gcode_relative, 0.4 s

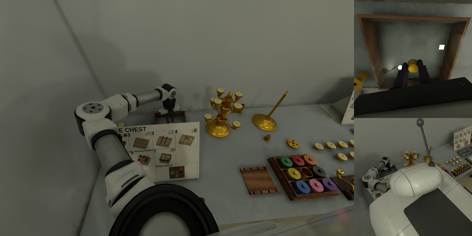R 785 -85 70, -1 0 -100, 13 -99 0, 23. Base. Head -12 48. Camera 247 -16 697, 65 -14 -74, -21 -98 0

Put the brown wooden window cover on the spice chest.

G91 G1 X1.0 Y0.6 Z51.6 A0.0 B0.0 C0.0 S0.2
